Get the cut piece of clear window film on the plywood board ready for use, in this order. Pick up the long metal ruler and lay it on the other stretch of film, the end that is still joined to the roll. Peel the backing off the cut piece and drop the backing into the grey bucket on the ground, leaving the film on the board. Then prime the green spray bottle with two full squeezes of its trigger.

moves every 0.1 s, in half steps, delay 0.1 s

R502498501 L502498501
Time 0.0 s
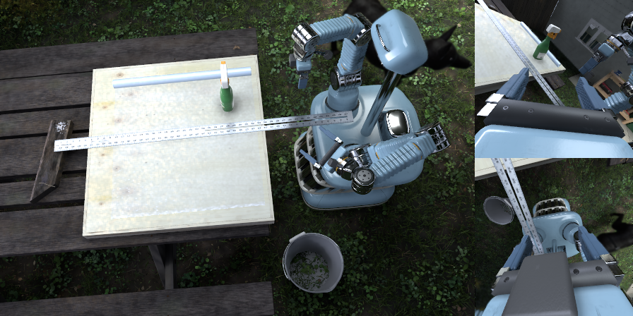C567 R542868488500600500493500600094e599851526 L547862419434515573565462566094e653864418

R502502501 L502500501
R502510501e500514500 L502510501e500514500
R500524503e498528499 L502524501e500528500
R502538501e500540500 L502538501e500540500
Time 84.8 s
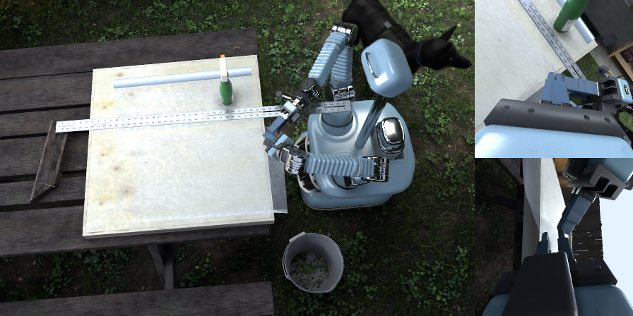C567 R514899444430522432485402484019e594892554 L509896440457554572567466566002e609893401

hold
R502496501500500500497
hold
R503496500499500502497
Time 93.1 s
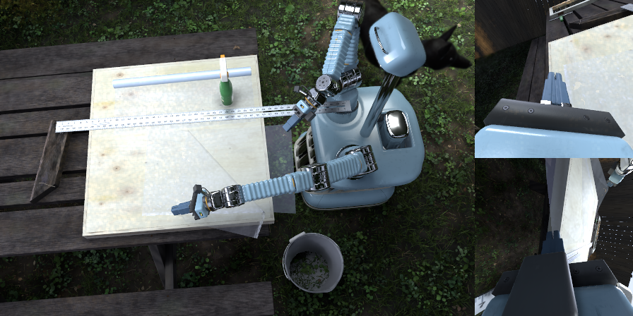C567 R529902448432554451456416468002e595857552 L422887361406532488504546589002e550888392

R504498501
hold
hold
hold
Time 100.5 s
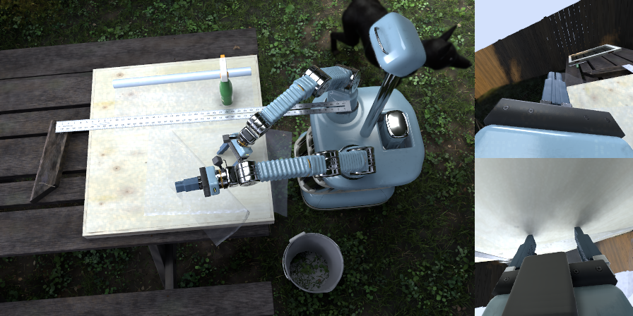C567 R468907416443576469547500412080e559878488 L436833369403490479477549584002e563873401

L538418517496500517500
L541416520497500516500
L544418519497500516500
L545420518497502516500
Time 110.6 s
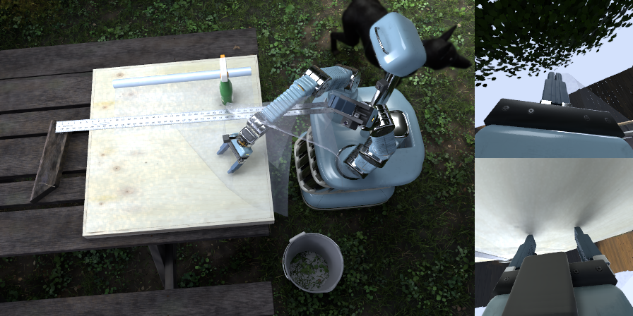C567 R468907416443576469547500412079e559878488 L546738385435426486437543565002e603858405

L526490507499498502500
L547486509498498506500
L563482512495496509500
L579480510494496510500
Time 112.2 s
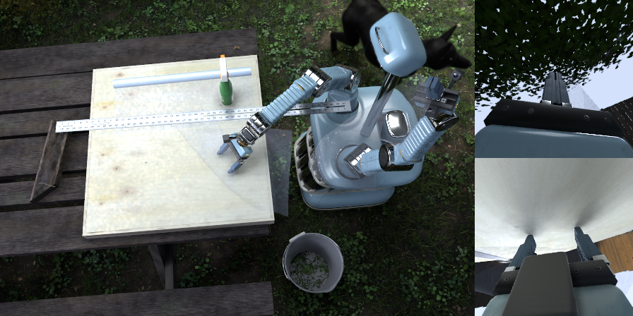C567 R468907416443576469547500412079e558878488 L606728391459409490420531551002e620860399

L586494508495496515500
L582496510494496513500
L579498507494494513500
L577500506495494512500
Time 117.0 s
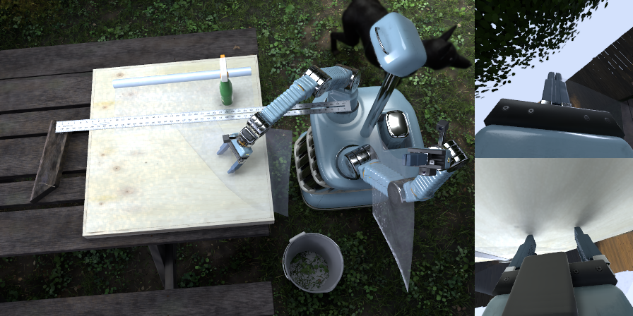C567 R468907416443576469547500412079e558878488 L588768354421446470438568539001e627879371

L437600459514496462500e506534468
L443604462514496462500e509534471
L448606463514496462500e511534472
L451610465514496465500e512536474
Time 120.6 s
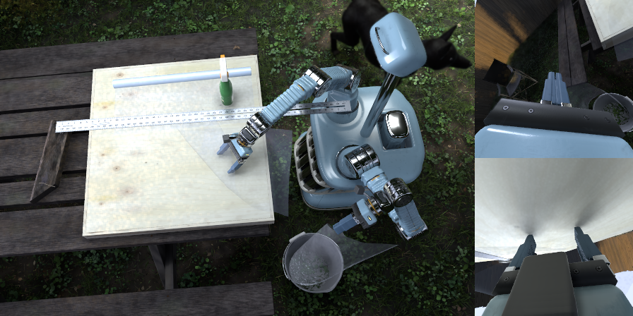C567 R468907416443576469547500412079e558878488 L563870338418541459504575566001e641918352

hold
hold
hold
hold
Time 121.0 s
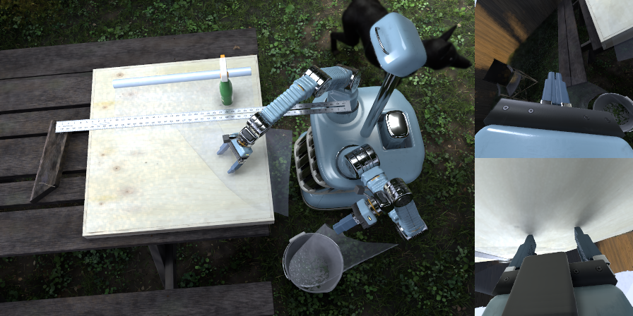C567 R468907416443576469547500412079e558878488 L563870338418541459504575566001e641918352

hold
hold
hold
hold
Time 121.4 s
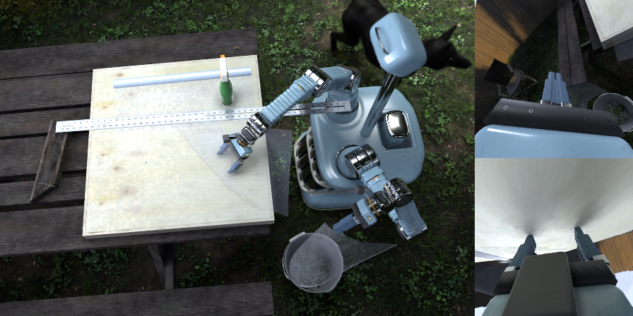C567 R468907416443576469547500412079e558878488 L563870338418541459504575566001e641918352

hold
hold
hold
hold
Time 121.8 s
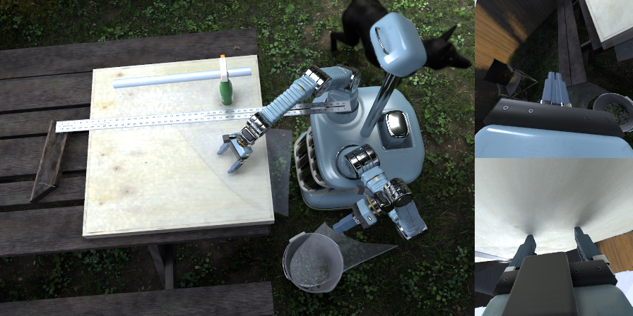C567 R468907416443576469547500412079e558878488 L563870338418541459504575566001e641918352

hold
hold
L506498505
L511504509501502498500
L518512516e522506508
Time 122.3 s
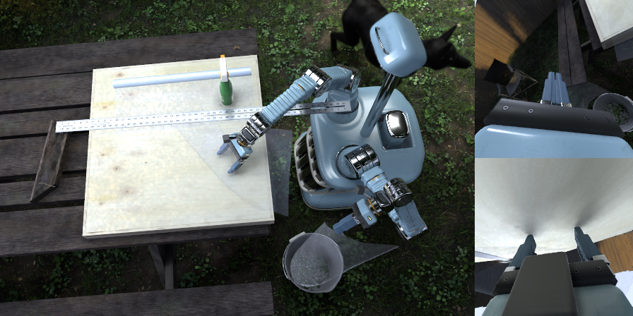C567 R468907416443576469547500412079e559878488 L563870339418541459504575566001e642918352

L524518521501502496500e539510516
L533522526501502496500e542512518
L538528530502504494500e546514521
L538534530504504493500e549516523
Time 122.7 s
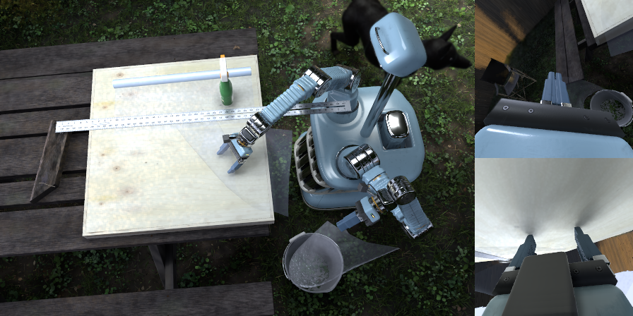C567 R468907416443576469547500412079e558878488 L568874343419543461507574567001e650921356

L533542529504504493500e546526521
L521554518504506493500e546530524
L509564508507506492500e540540518
L501570498507506492500e525548508
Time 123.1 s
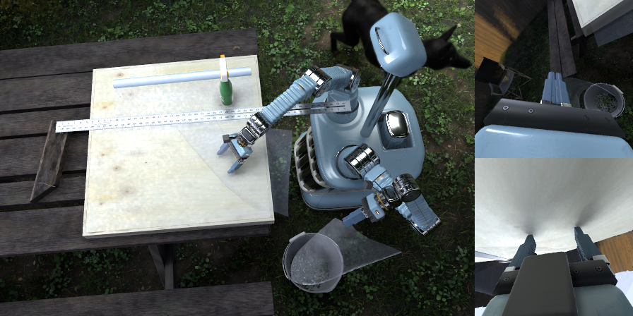C567 R468907416443576469547500412079e558878488 L574885347420548465513572568001e660926360

L494572495505506494500e510556498
L491574492507506492500e511550502
L489572491507506492500e525536517
L490570487507506492500e539520531
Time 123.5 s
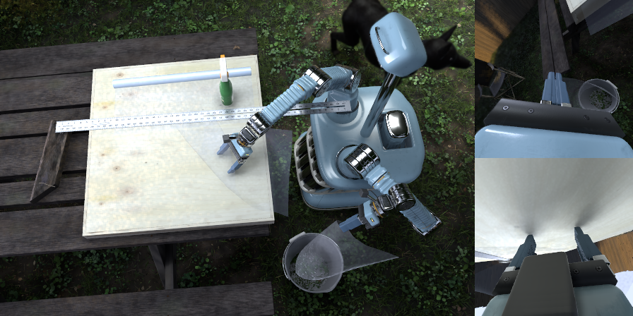C567 R468907416443576469547500412079e559878488 L572900346421553470519568571001e663936361

L487568481505506494500e538512533
L482566474505506494500e531502529
L479562472505506494500e526494525
L481562470505506494500e522484524
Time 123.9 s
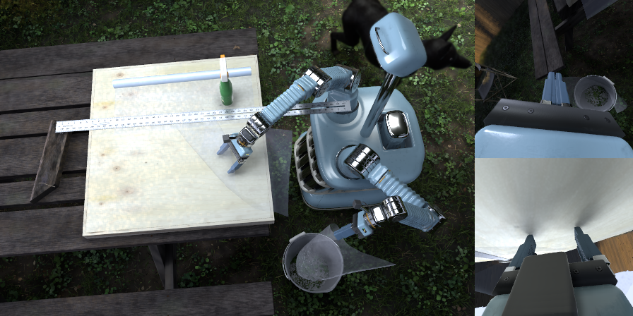C567 R468907416443576469547500412079e558878488 L569915341422558476525564573001e670937367

L479564472505506494500e519480521
L484574478505506494500e523484525
L488582490505506494500e522482527
L493588499505504494500e525476532
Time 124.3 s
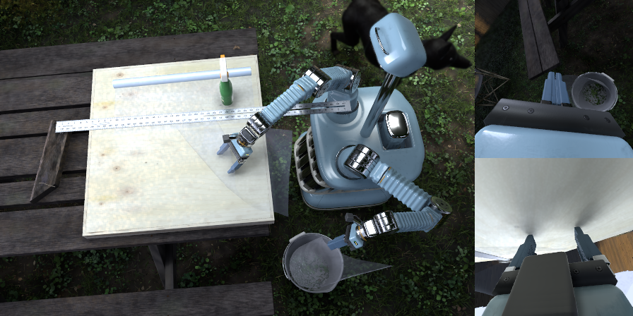C567 R468907416443576469547500412079e558878488 L565927336424562481530560574001e673934371

L495592506505504494500e524462537
L497592510505504494500e518452534
L498590509504506493500e508448525
L496580507504504493500e500454513
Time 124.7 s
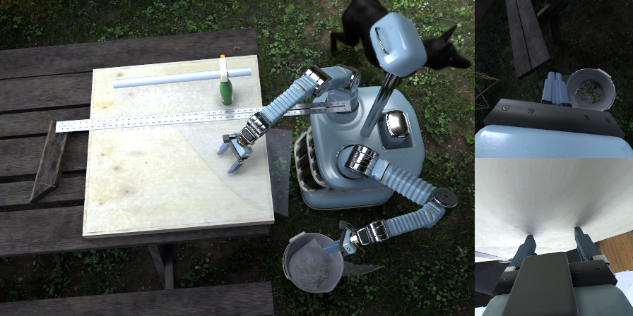C567 R468907416443576469547500412079e558878488 L563949337426566486536556575001e678925379

L498568506504504495500e495472503
L498554506503502497500e495494496
L499544504503502497500e497508492
L499528504
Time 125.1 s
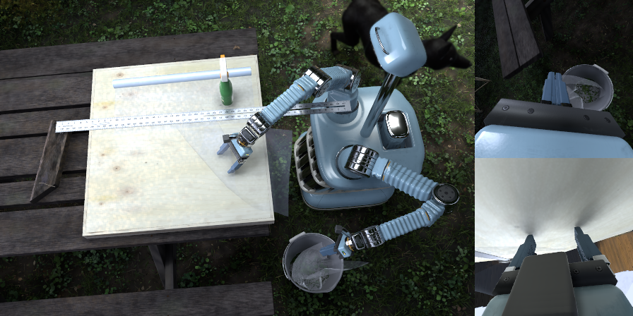C567 R468907416443576469547500412079e558878488 L563963338428569490539553575001e677922379

L500516503501502498500
L500504503
L502500501
hold
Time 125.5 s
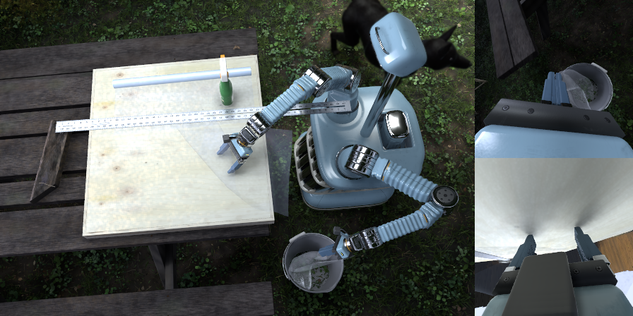C567 R468907416443576469547500412079e558878488 L563967338428569491541552575001e677923378

hold
hold
hold
hold
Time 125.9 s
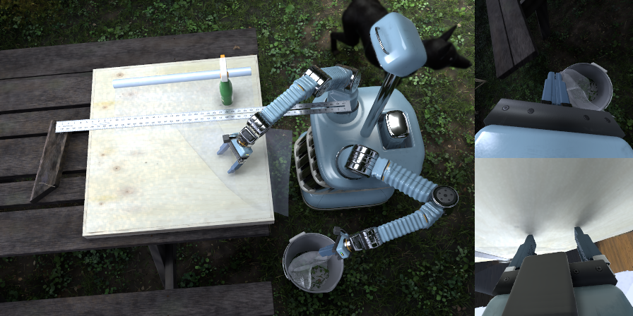C567 R468907416443576469547500412079e558878488 L563967338429569491541552575001e677923378

hold
hold
hold
hold
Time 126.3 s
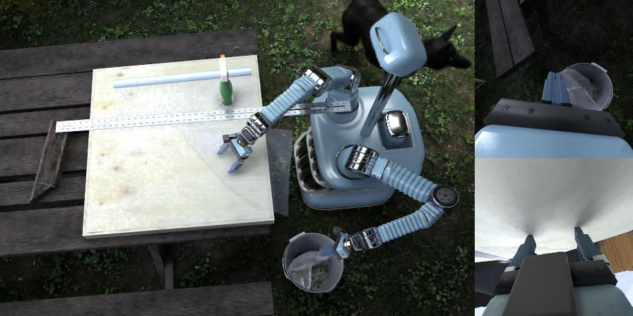C567 R468907416443576469547500412079e558878488 L563967338429569491541552575001e677923378

hold
hold
hold
hold
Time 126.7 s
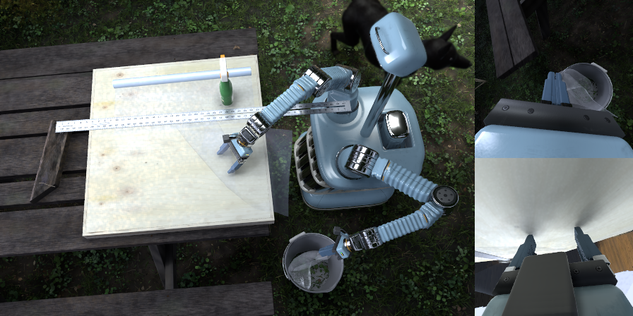C567 R468907416443576469547500412079e558878488 L563967338429569491541552575001e677923378

hold
hold
hold
hold
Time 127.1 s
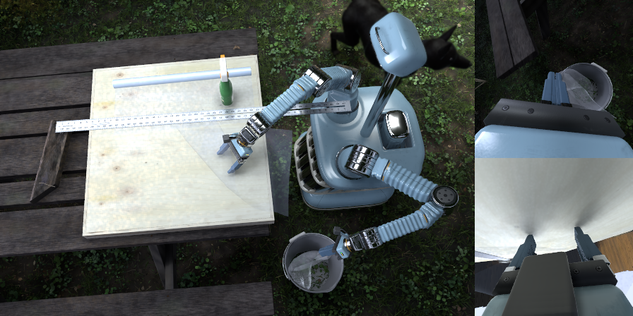C567 R468907416443576469547500412079e558878488 L563967338429569491541552575001e677923378

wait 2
L496500499
L488506495498500499500
L477514490
L465520486500500497500
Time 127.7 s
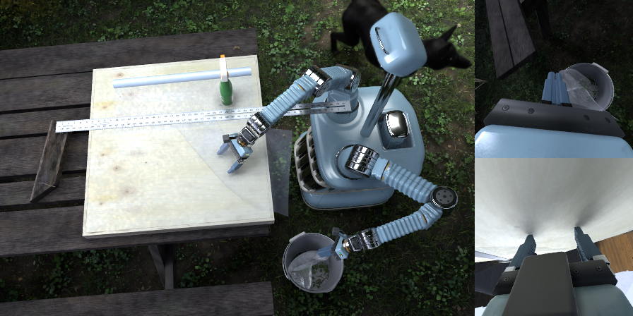C567 R468907416443576469547500412079e558878488 L561968337429570491541552575001e676922377

L456528478
L450534475500500497500e449502448
L450540475500500497500e447506449
L454546479501500496500e448508453
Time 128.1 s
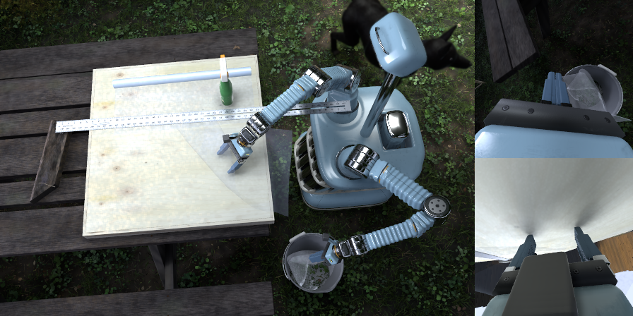C567 R468907416442576469547500412079e559878488 L552975333430571491542551575001e668921368

L471558488501498496500e463514466
L487570497e476522476
L503576505500498497500e490526487
L513576509501498496500e497526492
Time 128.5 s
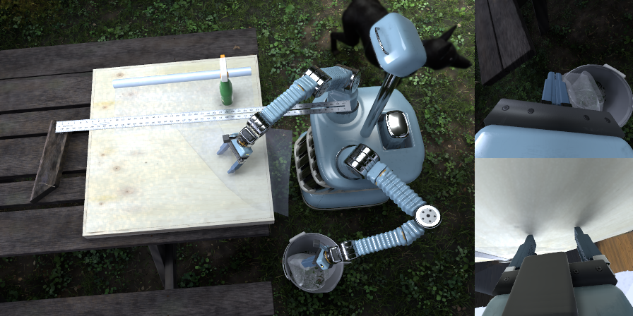C567 R468907416443576469547500412079e559878488 L547990331432573491543549576001e660926360

L518578513501500496500e500532494
L518578513501500496500e500536494
L518578513501500496500e500540494
L518576513501498496500e501536496
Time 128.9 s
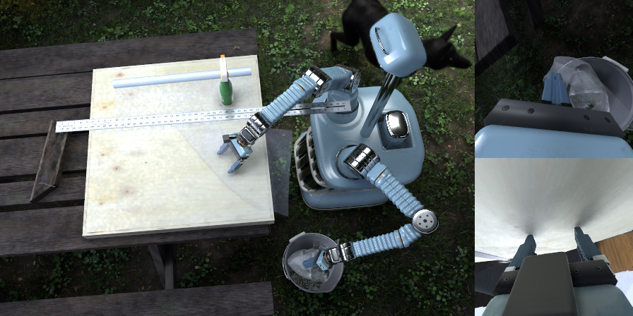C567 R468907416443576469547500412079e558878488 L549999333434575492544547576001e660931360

L522580514500498494500e489518491
L525578514501500493500e489514491
L525576514501500493500e494534495
Re497506495 L527576515501500493500e503548500
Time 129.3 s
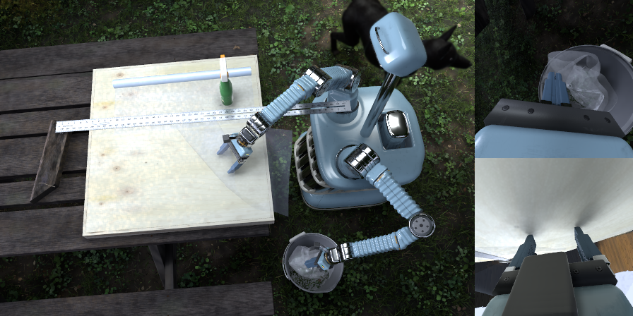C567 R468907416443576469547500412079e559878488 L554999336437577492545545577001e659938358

L525574517501500493500e497534497
L525570514501500493500e491528495
L522562511500500494500e497534500
L519550511500500494500
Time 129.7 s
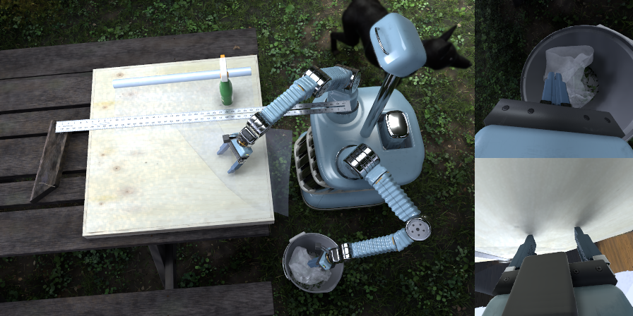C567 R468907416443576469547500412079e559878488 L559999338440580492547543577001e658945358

L513536509
L509520505
hold
L503500500
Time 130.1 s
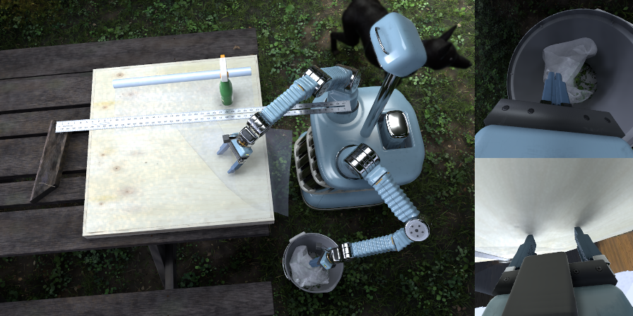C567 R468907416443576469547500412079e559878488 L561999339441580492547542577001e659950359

L500498500501500498500
hold
hold
hold
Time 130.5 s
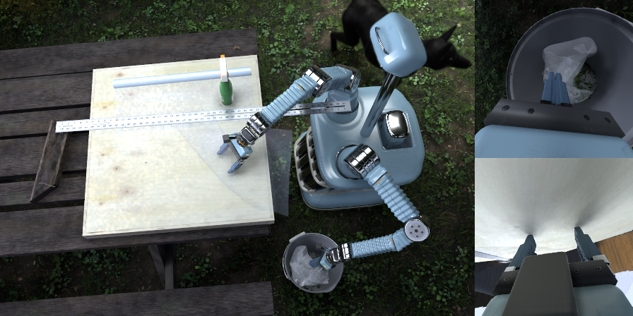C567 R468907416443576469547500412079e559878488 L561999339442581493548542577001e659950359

hold
hold
hold
L500498500
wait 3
L500496500500500500540
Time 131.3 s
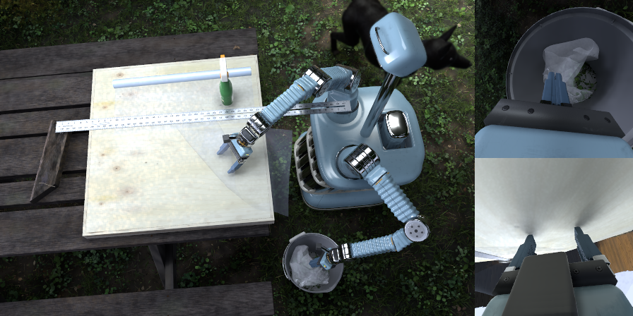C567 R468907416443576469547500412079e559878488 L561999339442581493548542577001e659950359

L500496500500500500540
L502496501500500500540
L502496501500500500538
hold
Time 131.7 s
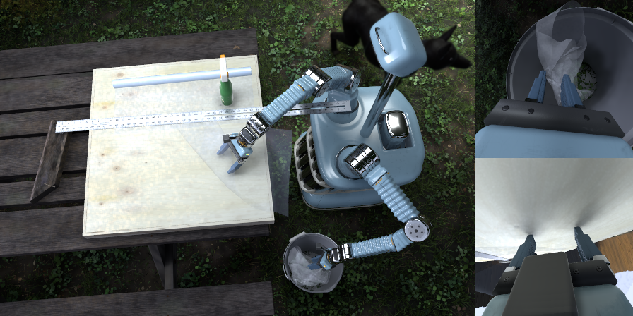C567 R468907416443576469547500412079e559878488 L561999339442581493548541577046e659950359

hold
hold
hold
hold
hold
